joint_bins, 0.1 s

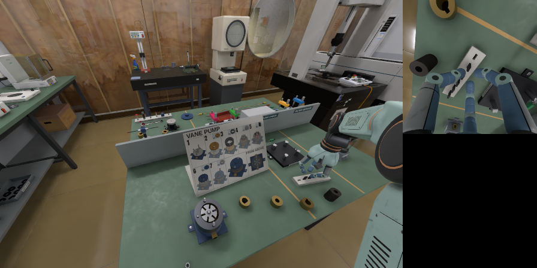R joints 35 21 90 7 61 -49, 420 -287 69, 0 0 -100, 98 20 0, 20, tips 0 -18 147, 15 9 147, -15 9 147. Torso joints 158. Base. Camera 67 207 571, 79 -3 -62, -3 -100 0

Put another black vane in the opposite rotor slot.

128 130 129 128 125 128 36 128 128 128 128 128 128 128 128 128 128 128 128 128
